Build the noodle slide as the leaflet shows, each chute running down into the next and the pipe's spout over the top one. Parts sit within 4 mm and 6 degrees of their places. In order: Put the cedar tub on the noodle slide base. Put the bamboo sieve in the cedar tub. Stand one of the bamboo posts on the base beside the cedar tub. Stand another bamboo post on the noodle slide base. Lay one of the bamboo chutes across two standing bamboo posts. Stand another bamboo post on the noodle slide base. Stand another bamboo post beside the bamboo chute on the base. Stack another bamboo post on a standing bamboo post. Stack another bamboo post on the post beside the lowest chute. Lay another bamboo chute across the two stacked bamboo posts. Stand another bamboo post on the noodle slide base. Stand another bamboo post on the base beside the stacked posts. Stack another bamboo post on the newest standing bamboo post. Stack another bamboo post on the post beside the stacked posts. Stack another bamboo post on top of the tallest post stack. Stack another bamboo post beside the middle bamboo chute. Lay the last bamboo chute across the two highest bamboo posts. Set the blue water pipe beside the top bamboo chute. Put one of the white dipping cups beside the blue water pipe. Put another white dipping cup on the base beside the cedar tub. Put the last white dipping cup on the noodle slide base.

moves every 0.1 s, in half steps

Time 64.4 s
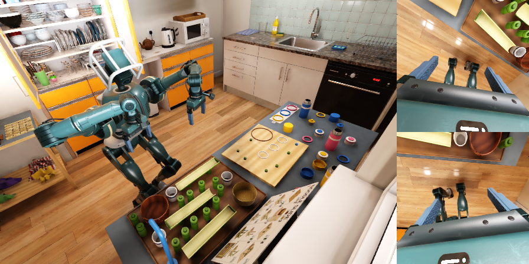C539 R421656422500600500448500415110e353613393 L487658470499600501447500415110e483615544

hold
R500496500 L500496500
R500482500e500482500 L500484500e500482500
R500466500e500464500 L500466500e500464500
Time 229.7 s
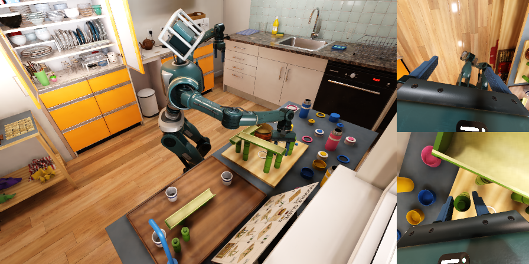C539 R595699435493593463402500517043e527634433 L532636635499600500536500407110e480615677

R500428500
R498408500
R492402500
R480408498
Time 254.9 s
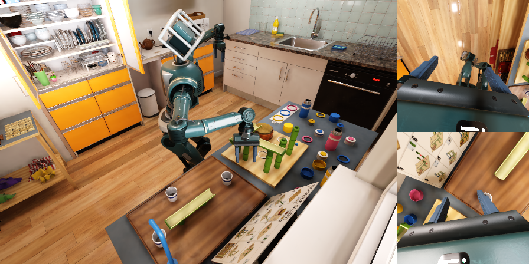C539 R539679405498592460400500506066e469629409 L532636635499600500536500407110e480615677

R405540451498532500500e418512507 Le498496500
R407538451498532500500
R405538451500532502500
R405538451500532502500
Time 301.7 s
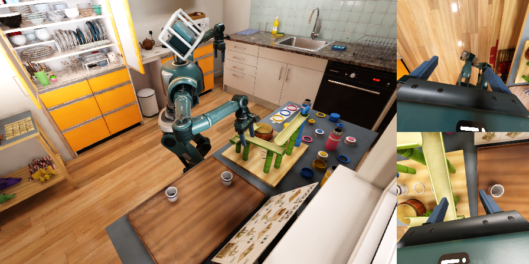C539 R549675436523596481436500423073e475629409 L532636635499600500536500407110e479614677

R421526441502500504500e390512505 Le500500500
R433550449502500504500e406510511
R445574457502500504500e426506515
R448588461502500504500e436498515
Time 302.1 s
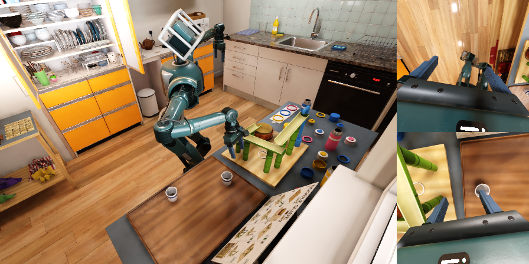C539 R536687426521596483436500423073e454630411 L532635635499600500536500407110e479614677

R448592461e442496517
R448592461502502502500e454492513
R450588463e468492512
R462574472502500502500e482494506
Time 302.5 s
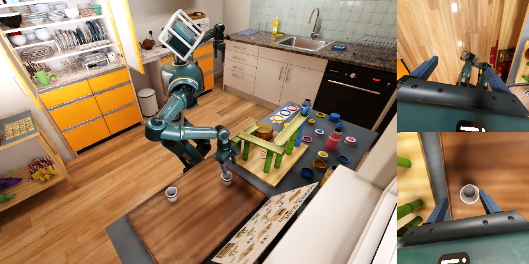C539 R525706418519597484436500423073e445629414 L532636635499600500536500407110e479614677

R476558482e494500500
R490532492
R496512498
R500500500
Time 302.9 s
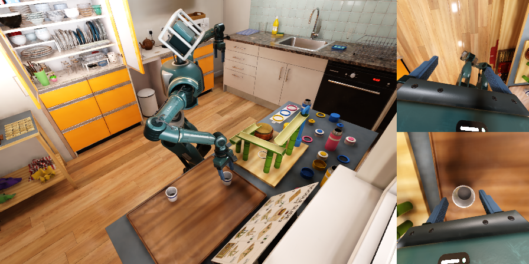C539 R522712417519597484436500423073e444629414 L532636635499600500536500407110e479614677

hold
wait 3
R502500500
hold
hold
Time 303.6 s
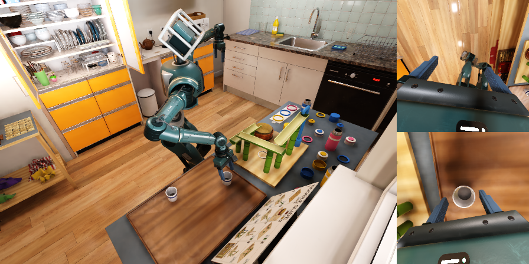C539 R523712416519597484436500423073e444629414 L532636635499600500536500407110e479614677

hold
R500514500
R500530500
R500538500
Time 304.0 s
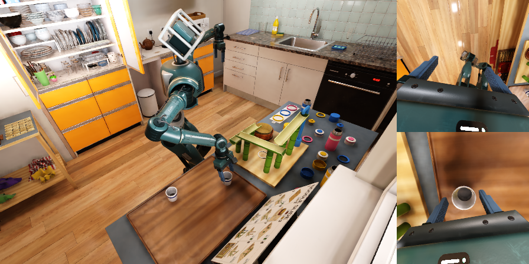C539 R523715417519597485436500423073e446629413 L532636635499600500536500407110e479614677

R500536500
R500526500
R500514500
R500506500
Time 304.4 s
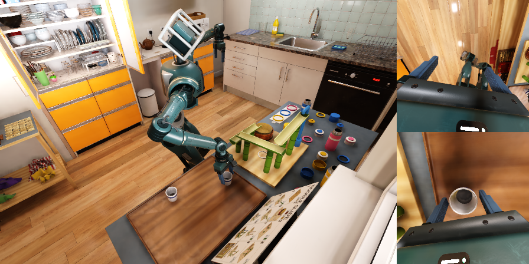C539 R523720417519597485436500423073e449629412 L532636635499600500536500407110e479614677

hold
hold
R500500500500500500476
hold
hold
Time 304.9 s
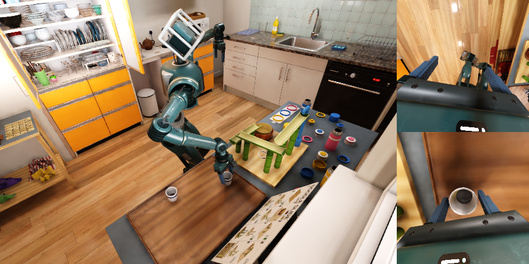C539 R523721417519597485436500423063e449629412 L532636635499600500536500407110e479614677

hold
hold
hold
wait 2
R500474500
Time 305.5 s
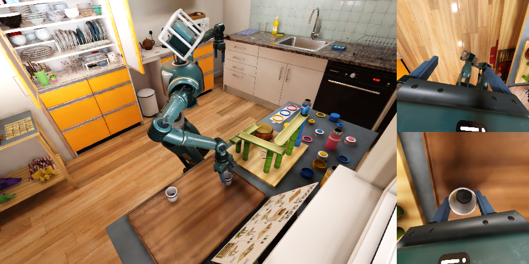C539 R523721417519597485436500423057e449629412 L532636635499600500536500407110e479614677

R502448502e474502508
R514426512e482506506
R532414522e502506498
R544408533e522504492
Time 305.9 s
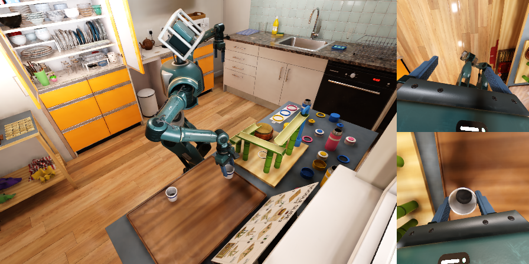C539 R526707419519597484436500423057e446629413 L532636635499600500536500407110e479614677

R548406537e536506488
R550404537e548506487
R550404537e556502485
R550406537e566500487
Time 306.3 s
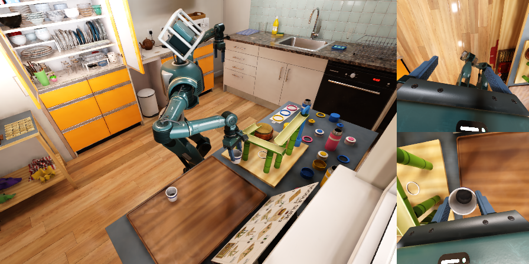C539 R535689425519597484436500423057e455630411 L532636635499600500536500407110e479614677

R552408537e576498487
R556420539
R559436543
R573460553
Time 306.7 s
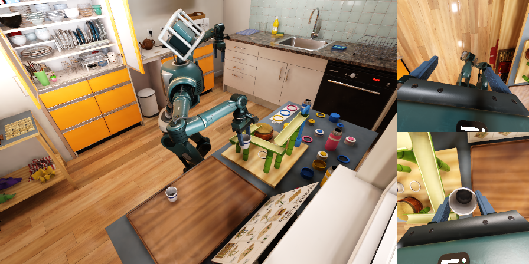C539 R548670435519597484436500423057e472629409 L532636635499600500536500407110e479614677

R585478561
R591492565
R591498565
R589508563e602486535
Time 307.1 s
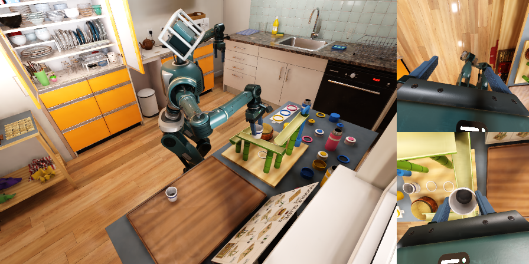C539 R566667448518597484436500424057e496626413 L532636635499600500536500407110e479614677

R585518561
R577540555
R569566549
R561582543
